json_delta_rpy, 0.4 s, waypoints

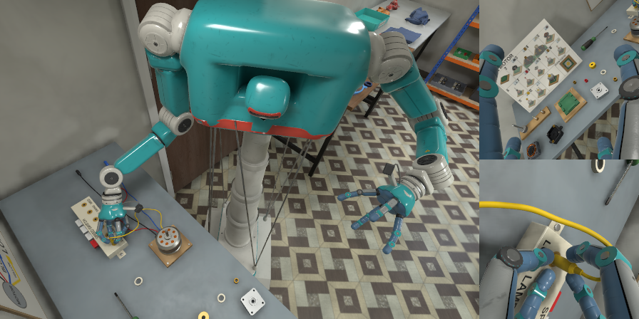R 334 -441 47, 67 10 -74, 59 -68 44, 22, tips 0 -16 122, 19 0 122, 0 19 122, -15 0 121. L 347 256 378, 54 -75 -37, -77 -63 15, 126, tips 0 73 123, 73 0 123, 0 -73 123, -73 0 123. Base. Camera 650 -57 896, -66 1 -76, -9 99 8

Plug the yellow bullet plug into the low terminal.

{"right": {"position": {"x": -1.4, "y": -0.8, "z": 3.1}, "rotation": {"roll": 0.0, "pitch": 0.2, "yaw": 0.0}, "grip": 0.29, "thumb": {"thumb_x": 0.0, "thumb_y": -9.8, "thumb_z": 2.1}, "index": {"index_x": 6.7, "index_y": 0.0, "index_z": 1.6}, "middle": {"middle_x": 0.0, "middle_y": 5.7, "middle_z": 1.7}, "ring": {"ring_x": -11.9, "ring_y": 0.0, "ring_z": 2.9}}, "left": {"position": {"x": 0.4, "y": 0.0, "z": -0.2}}, "base": {"forward": -0.1, "left": 0.0, "turn_left": 0.0}}
